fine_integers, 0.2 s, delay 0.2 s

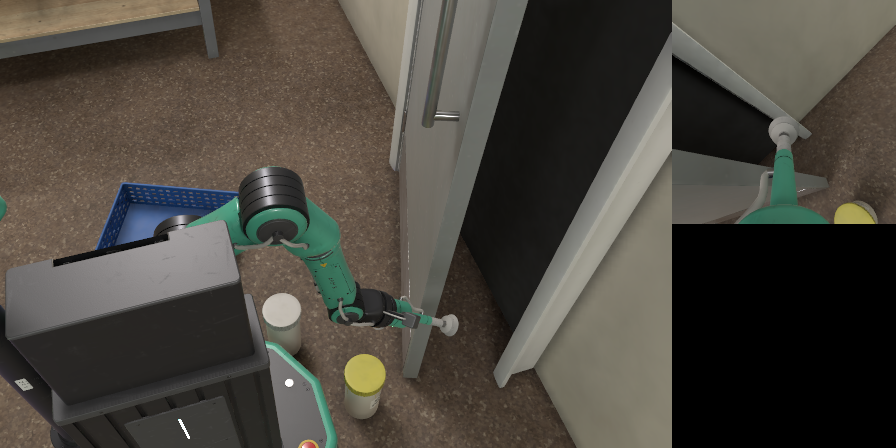R -12 -527 534, -12 -81 -57, -74 45 -49, 40. Camera -516 -104 1684, 57 -19 -80, -30 -95 2
-1166,-52713,53418,9322,-22434,10936,4000

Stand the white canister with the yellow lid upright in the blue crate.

-1172,-52639,49998,9320,-22448,10931,4000
